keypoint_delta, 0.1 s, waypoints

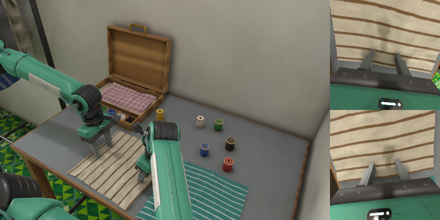R -58 660 530, -26 95 17, 55 0 84, 50. L -216 661 635, 13 99 -8, -55 0 -84, 50. Base. Camera 676, 0 61 79, 100 0 0

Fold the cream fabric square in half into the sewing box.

R500501501504501506496501493 L501501499503501509494501495 B500500500
